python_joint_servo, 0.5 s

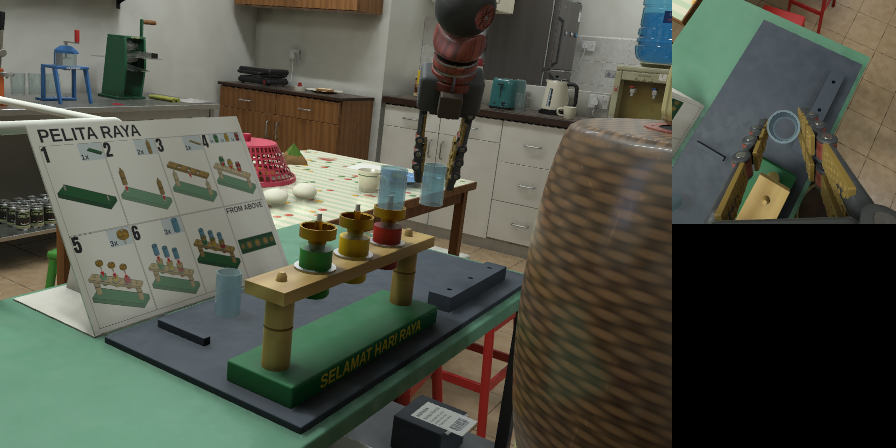R joints 23 10 51 98 -103 13 -49, 518 -274 227, 27 -36 -89, -80 -60 -1, 37. Torso joints 424. Camera -76 680 410, 62 -75 -25, -75 -65 9
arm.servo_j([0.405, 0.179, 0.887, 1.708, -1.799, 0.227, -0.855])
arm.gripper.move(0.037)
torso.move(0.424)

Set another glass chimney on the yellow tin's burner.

arm.servo_j([0.291, 0.103, 0.546, 2.076, -1.585, 0.212, -1.098])
arm.gripper.move(0.033)
